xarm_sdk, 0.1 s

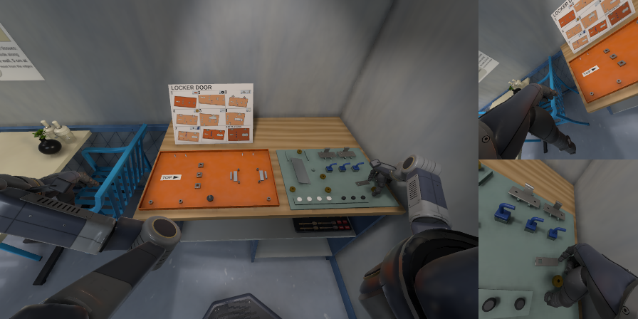R 440 -655 29, -11 6 -99, 86 -50 -12, 48, tips 15 4 124, 15 90 124, 6 44 74, -10 41 66, -22 39 60. L 449 349 222, 0 0 -100, -100 0 0, 96, tips 15 12 123, 21 -106 124, 4 -106 125, -13 -107 122, -28 -104 102. Base. Camera 112 -17 667, 67 -13 -73, -19 -98 0
right.set_servo_cartesian([440.3, -654.5, 28.7, -173.0, 0.1, 59.9])
right.set_gripper_position(428)
right.move_thumb(15.0, 3.7, 123.6)
right.move_index(15.1, 90.1, 124.5)
right.move_middle(6.2, 44.0, 73.8)
right.move_ring(-9.9, 40.5, 65.9)
right.move_little(-21.7, 39.5, 59.8)
left.set_servo_cartesian([448.8, 349.2, 222.3, 179.9, 0.2, -90.0])
left.set_gripper_position(850)
left.move_thumb(15.0, 12.0, 123.1)
left.move_index(21.1, -105.7, 124.2)
left.move_middle(4.0, -106.2, 125.3)
left.move_ring(-12.6, -106.9, 121.5)
left.move_little(-28.2, -104.4, 102.2)
base.move(0.0, 0.0, 0.0)

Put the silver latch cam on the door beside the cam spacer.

right.set_servo_cartesian([439.4, -649.0, 28.5, -172.9, 0.1, 59.9])
right.move_thumb(15.2, 3.1, 123.7)
right.move_index(15.1, 90.0, 124.5)
right.move_middle(6.2, 43.9, 73.4)
right.move_ring(-10.0, 40.4, 65.2)
right.move_little(-21.5, 39.5, 59.9)
left.set_servo_cartesian([448.8, 349.1, 222.3, 179.9, 0.1, -90.0])
base.move(-0.1, 0.0, 0.0)
